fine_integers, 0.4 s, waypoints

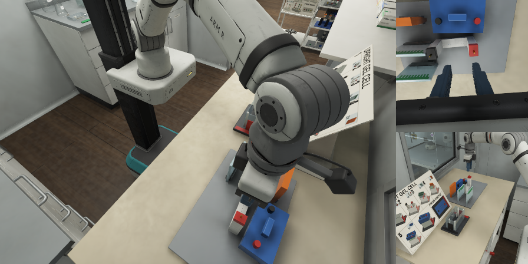R 632 -381 195, 0 -1 -100, 2 -100 1, 32. Base. Camera 619 -564 550, -33 56 -76, 86 51 0
63239,-38140,19540,31335,318,-11,3208,0,0,0

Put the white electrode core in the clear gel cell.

63670,-40686,15224,31325,321,17,3695,-12,-1,-1
